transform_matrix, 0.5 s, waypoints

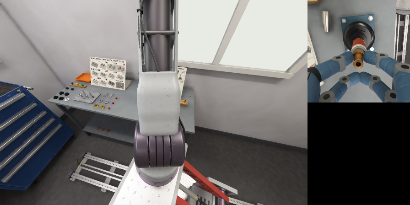R 402 -424 1013, 0 0 -100, -10 99 0, 12, tips 18 -14 146, 18 14 145, -18 6 146, -18 -4 146. Base. Camera 160 117 1518, 28 -63 -72, -91 -41 0
matrix: -0.995 -0.102 0.001 0.402 -0.102 0.995 -0.003 -0.424 -0.001 -0.003 -1.000 1.013; gripper: 0.012; thumb: 0.018 -0.014 0.146; index: 0.018 0.014 0.145; middle: -0.018 0.006 0.146; ring: -0.018 -0.004 0.146
base: 0.000 0.000 0.000

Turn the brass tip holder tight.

matrix: -0.712 0.702 0.003 0.397 0.702 0.712 -0.002 -0.439 -0.003 0.000 -1.000 1.014; gripper: 0.000; thumb: 0.018 0.002 0.139; index: 0.018 -0.008 0.135; middle: -0.018 -0.017 0.133; ring: -0.018 0.020 0.132
